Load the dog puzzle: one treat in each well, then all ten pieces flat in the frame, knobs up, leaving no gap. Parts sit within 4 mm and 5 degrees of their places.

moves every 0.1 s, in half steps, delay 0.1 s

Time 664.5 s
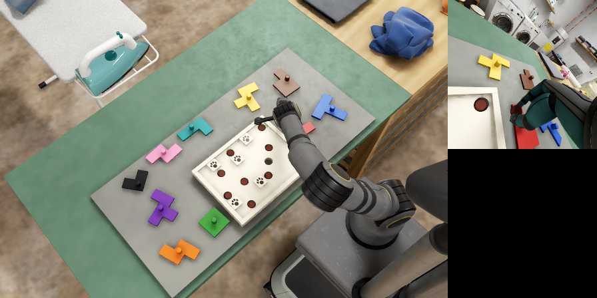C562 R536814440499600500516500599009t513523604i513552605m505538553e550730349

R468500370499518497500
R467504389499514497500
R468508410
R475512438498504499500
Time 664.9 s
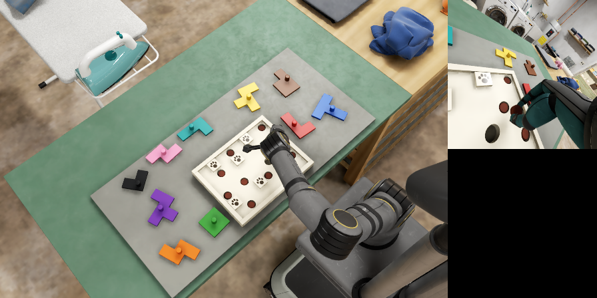C562 R530814417500600500526500597009t513523604i513552605m505538553e554737325

R482516462
R491516484
R496512494
R500508500
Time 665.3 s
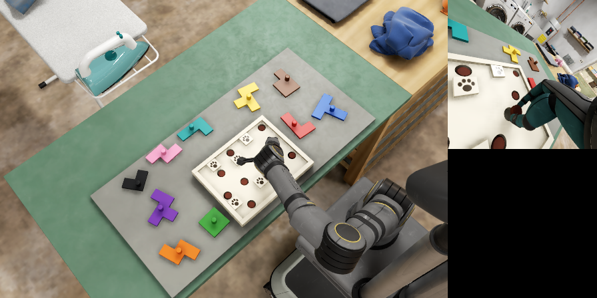C562 R527816410500600500527500596009t513523604i513552605m505538553e556741319

hold
R501502503
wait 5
R501500504
hold
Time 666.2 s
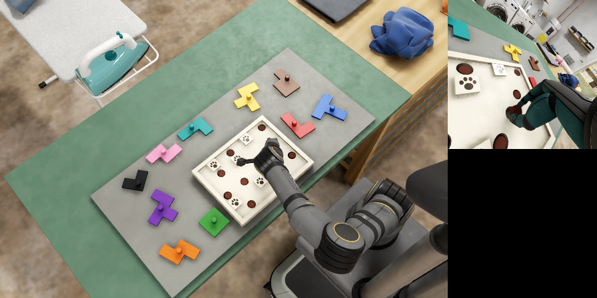C562 R527817410500600500527500596009t513523604i513552605m505538553e556741319

hold
hold
R501506503
R501512503
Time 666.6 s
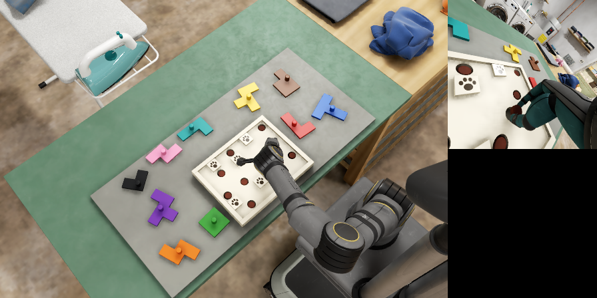C562 R527817410500600500527500596009t513523604i513552605m505538553e555741319

R501516503
R501514503t501509498i501492498
R501510503t500503499i500497499
R501506503t500499500i500501500
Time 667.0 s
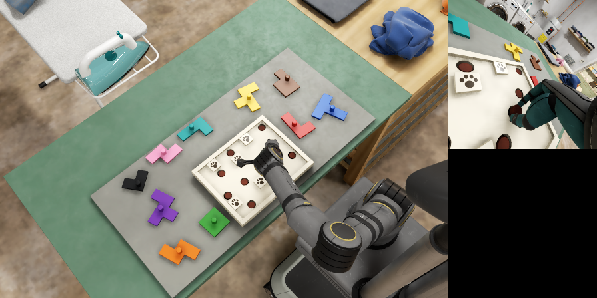C562 R527820410500600500527500596010t513523604i513553606m505538553e555742320

Rt500498500i500501500
Rt500498500i500502500
Rt500498500i500502500
Rt500497500i500503500
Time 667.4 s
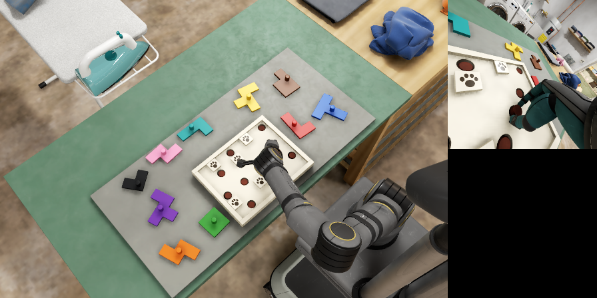C562 R527820410500600500527500596013t513521604i513555606m505538553e554742320

Rt500499500i500504500m500499502
R501498504m500500505
R503488516t500501500i500501500m500500505
R508476532500502500500m500500505
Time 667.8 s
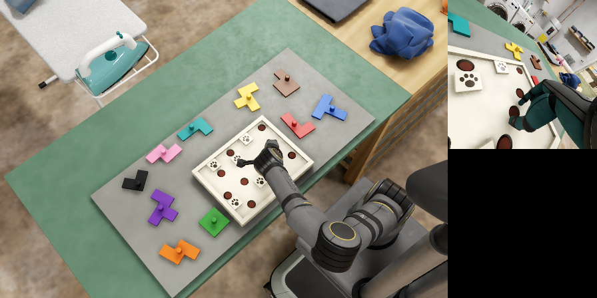C562 R527820410500600500527500596016t512519604i513559606m505537556e554742320

R518472568500508500500m500501503
R527476603500514500500m500500502
R534484633500518500500m500500502
R537492647502522501500
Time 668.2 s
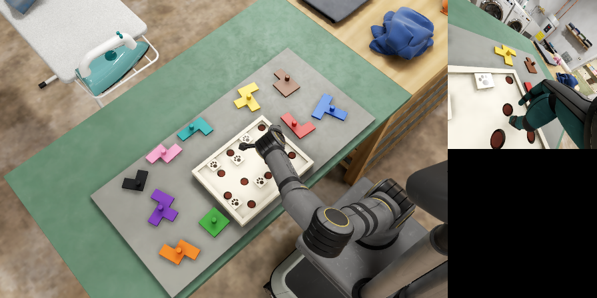C562 R530816423500600499532501595016t513520604i513559606m505537560e550740327

R539496654502524501500
R541496654502526501500m500500501
R540496656502524501500
R541496654502524501500
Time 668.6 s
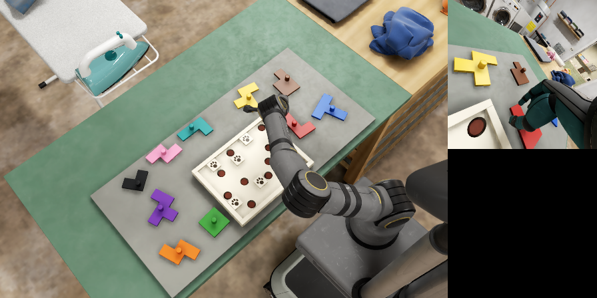C562 R536815451500600500546500589015t513520604i513559606m505537561e541742350

R538498649502524501500m500500501e495552638
R537498641501522503500e508558632
R531504621501518503500e520554617
R526508600502512501500
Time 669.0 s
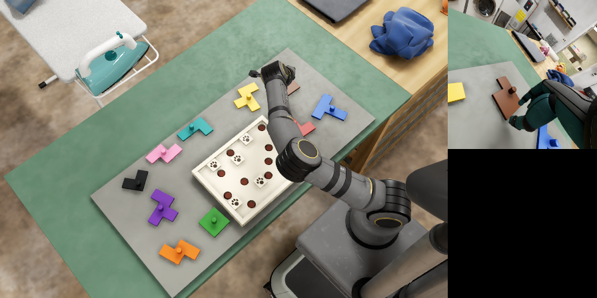C562 R543814477500600500558500581015t513520604i513559606m505537562e539751375

R517514572
R511516546
R505516523
R503512510
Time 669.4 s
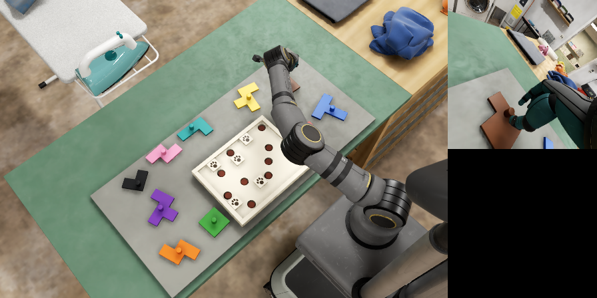C562 R546817489501600500562500579015t513520604i513559606m505537562e543758390

R501506503
R500504500
R500502500
hold
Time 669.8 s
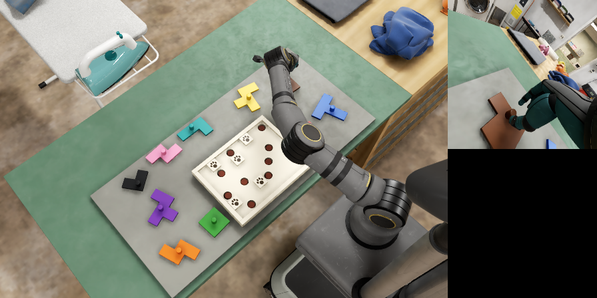C562 R546818490500600500561500579015t513520604i513559606m505537562e544759391

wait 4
R501498498
hold
hold
hold
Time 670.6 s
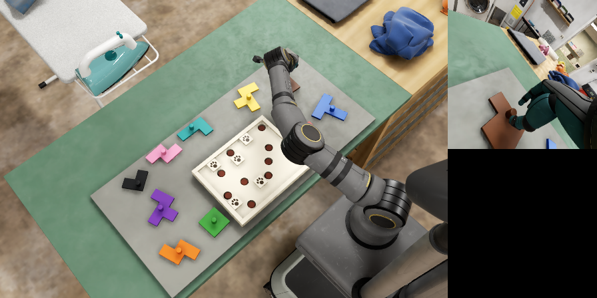C562 R546818490500600500561500579015t513520604i513559606m505537562e544759391

R503510499
R503520499
R503526499
R503524499t500502500i500496499
R502516501t500504500i500494499
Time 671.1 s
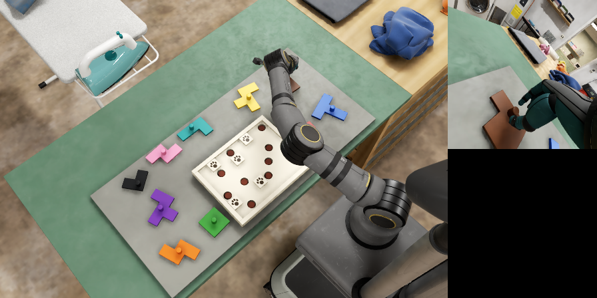C562 R546821490500600500561500579015t513520604i513559606m505537562e543760390

R500510500t500504500i500494500
Rt500504500
Rt500504500i500496500
Ri501495500
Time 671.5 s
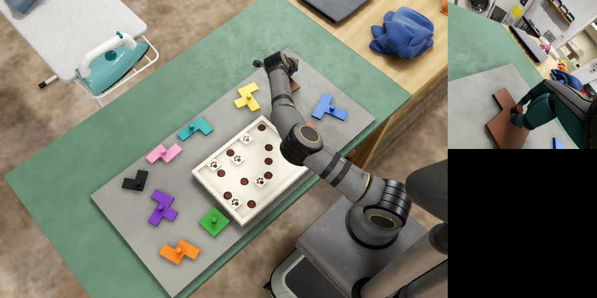C562 R546823490500600500561499579008t513524604i513553605m506537562e543761391

Ri500499500
Rt500503499i501495498
Rt501508498i502491497m500500497
Rt501512496i502488495
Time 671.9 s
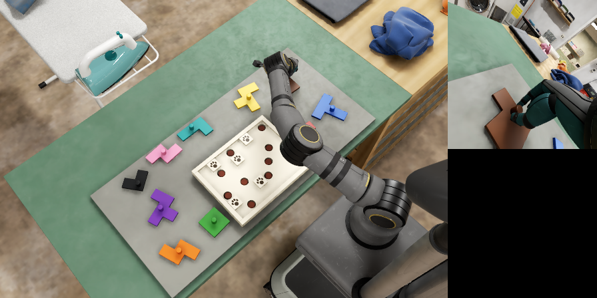C562 R546823489500600500561500579006t513525604i513550605m505537562e543761391

R502496501i501489496
R501480496t501512496i501489496m500500497
R502460488
R499446468m500500497
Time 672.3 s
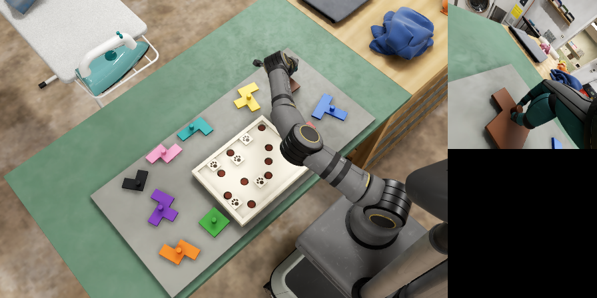C562 R546821489500600500561500579005t513526604i513550605m506537558e543760390

R499444444
R497456412m500500498
R498470385498498499500
R497482359498496499500m500500498e484450365
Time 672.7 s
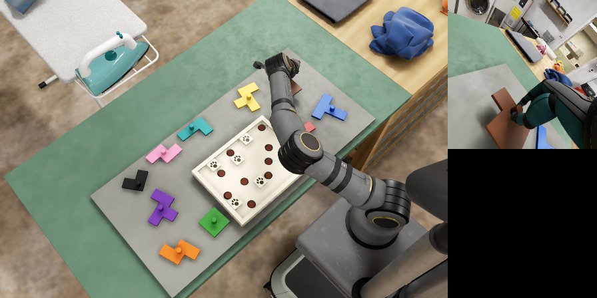C562 R546812478500600501561499579005t513527604i513550605m506537556e541752381

R498490344498496499500e495456352
R498494338498496499500m500500498e508464346
R498496338498496499500e525472345
R497496340498496499500
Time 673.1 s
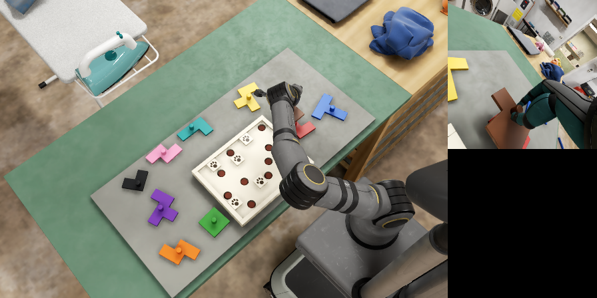C562 R545810446499600501559500581005t513527604i513550605m506537554e541742348

R497498348
R498500368498498499500
R498506391498498499500
R500512423
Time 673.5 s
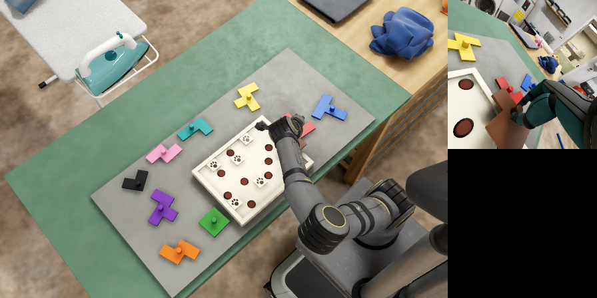C562 R545810424499600501557500582005t513527604i513550605m506537553e548741329

R500516451
R500514477
R499512491
hold
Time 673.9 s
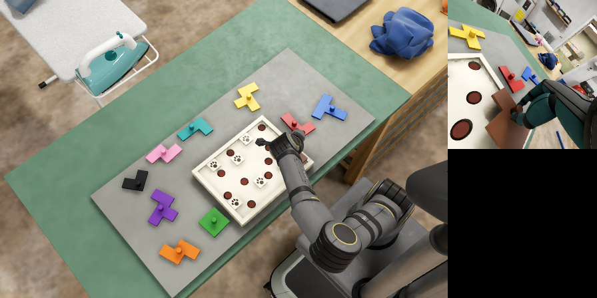C562 R545813415500600500557500582005t513527604i513550605m506537553e554742320

R499504502
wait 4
R501500503
hold
hold
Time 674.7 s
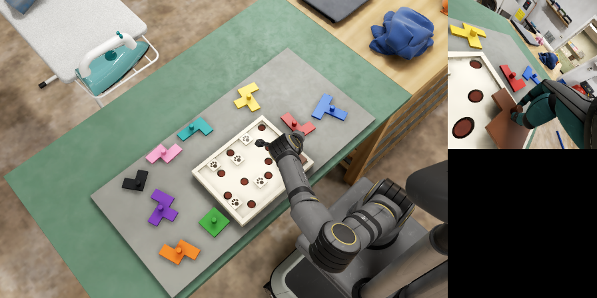C562 R545814415500600500557500582005t513527604i513550605m506537553e554743320

R503506503499504497500
R503512503499508496500
R503514503
R501514503499504497500
R502510501
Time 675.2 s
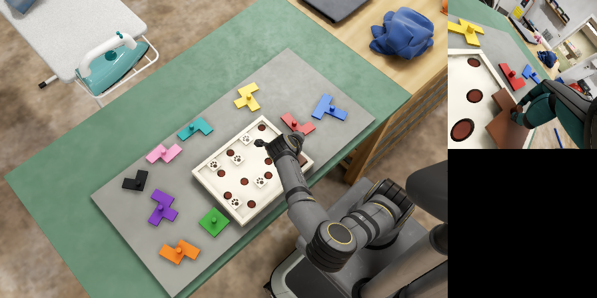C562 R545815415502600500559499580005t513527604i513550605m506537553e552744321

R501508503
hold
hold
hold
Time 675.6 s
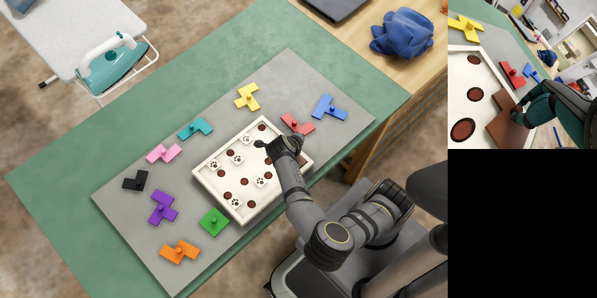C562 R545817415502600500560499580005t513527604i513550605m506537553e551745321

R502502501
R504504501t501509498i501492498
R504506501t500503499i500497499
R504504501t500499500i500501500
Rt500499500
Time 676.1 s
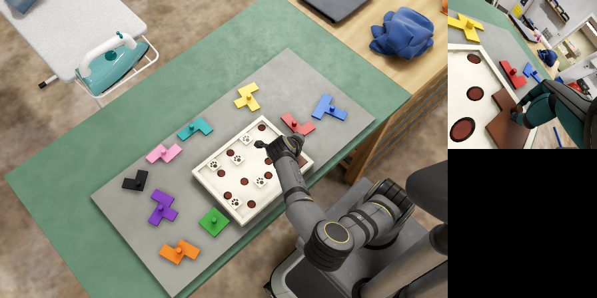C562 R545818415502600500560499580005t513526604i513550605m506537553e551745321

Rt500498500i500502500
Rt500498500i500502500
Rt500496500i500504500
Rt500497500i500505500m500500502
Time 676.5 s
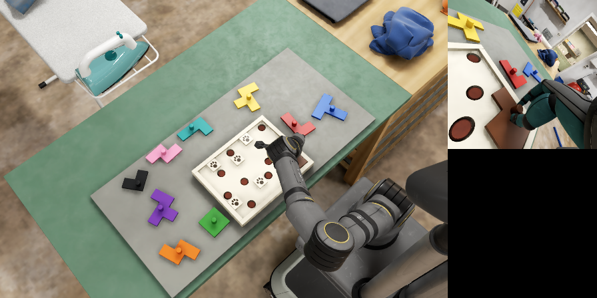C562 R546818415502600500560499580009t513523604i513553605m506537553e551745321

Rm500499504
R501498503m500499506
R501482503m500499506
R502466505m500500505
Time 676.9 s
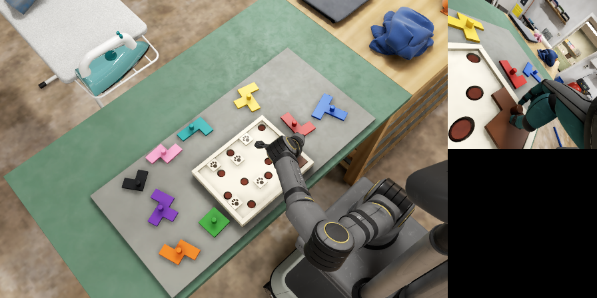C562 R546817415502600500560499580013t512521604i513557605m506536559e551745321

R509460516500498500500m500500502
R520464535500492500500m499501501
R530476572500476500500i499501500
R537488606500458500500m500500501
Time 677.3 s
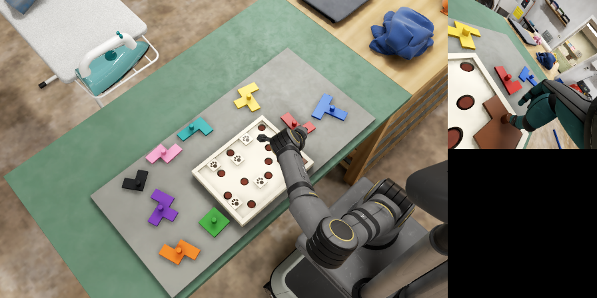C562 R548811419502600500557499582014t512521604i513557605m505536561e552742322

R538500632500442500500m500500501
R539506641499434502500
R547508631501436503500
R556506611501440503500
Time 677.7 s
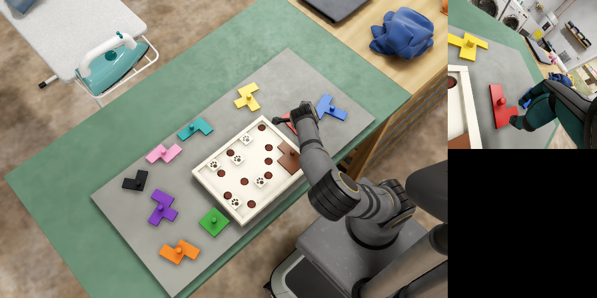C562 R554812441502600498526501597014t512521604i512558605m505536562e553729344

R558502576503452503500
R551498541503466503500
R545500516503476503500
R540502506501480503500
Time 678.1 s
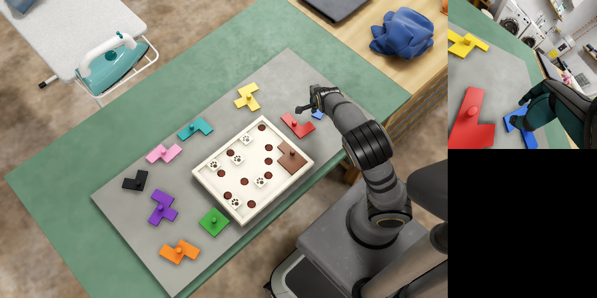C562 R564812454501600499499501600014t512521604i512558605m505536562e571717366

R540504506499480502500
R540504506500480500500
R540502508500482500500
R537502509502486501500
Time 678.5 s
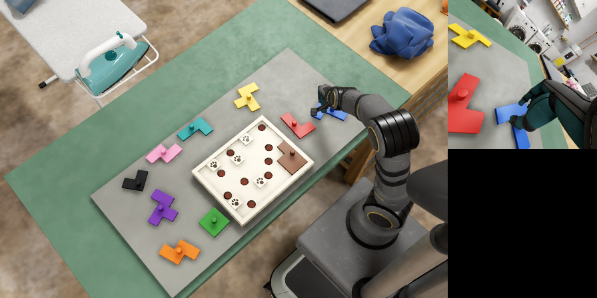C562 R571814454501600499486501599014t512521604i512558605m505536562e584713372

R536504511500488500500
R535506510500488500500
R531508513499488502500
R528510516
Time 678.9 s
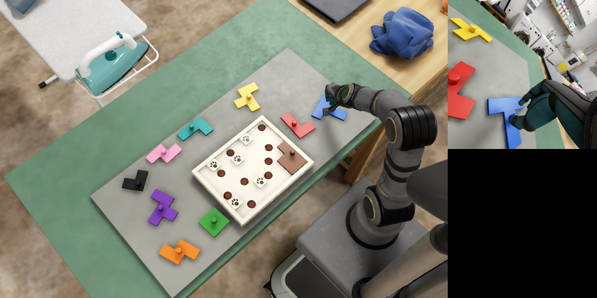C562 R577815456501600500478500598014t512521604i512558605m505536562e593713375

R521514518
R512514513500498500500
R504512506
R501508503
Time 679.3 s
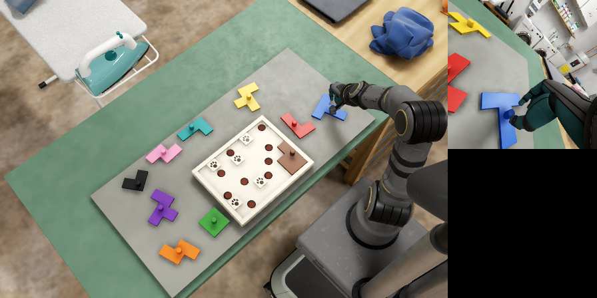C562 R581817459500600500475500597014t512521604i512558605m505536562e600714379

R499506502
hold
hold
hold
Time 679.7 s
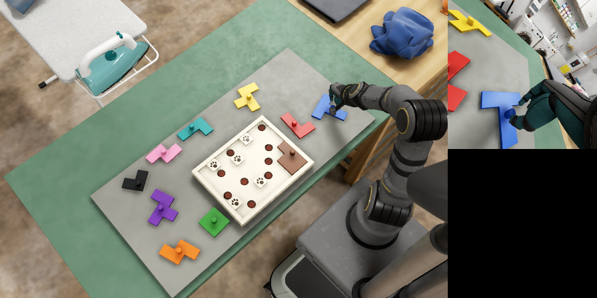C562 R581818459500600500475500597014t512521604i512558605m505536562e601715381

hold
hold
hold
R498500499
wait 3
R501510498
R499522497
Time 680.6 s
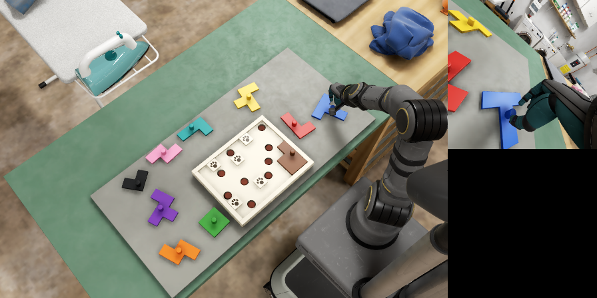C562 R581818459500600500475500597014t512521604i512558605m505536562e601715381

R501526498
R500522500t500502500i500497500
R500514500t500504500i500495500
R498510499
